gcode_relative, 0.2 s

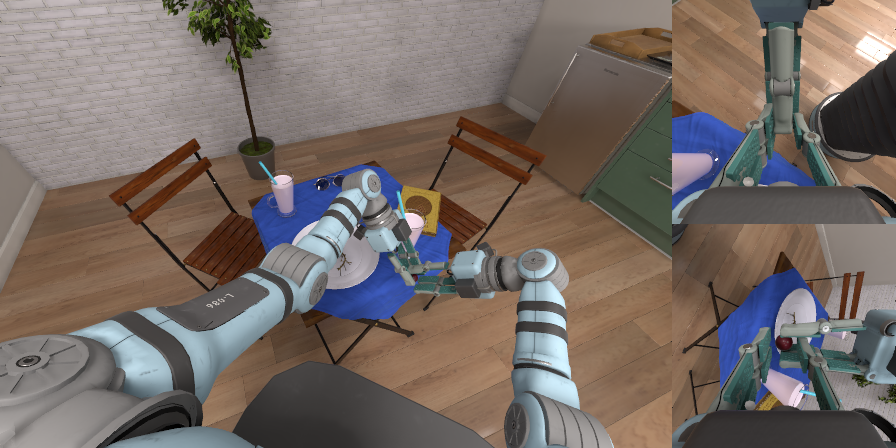R 499 16 874, 7 75 -65, 11 65 76, 33. L 500 37 874, -11 -61 -78, -99 13 4, 22. Camera 93 34 1433, 62 29 -73, 42 -91 0

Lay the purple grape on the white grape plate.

T1 G91 G1 X-1.7 Y-15.9 Z13.4
T2 G91 G1 X1.3 Y8.9 Z-2.7 A0.3 B-0.1 C1.9 S20.1
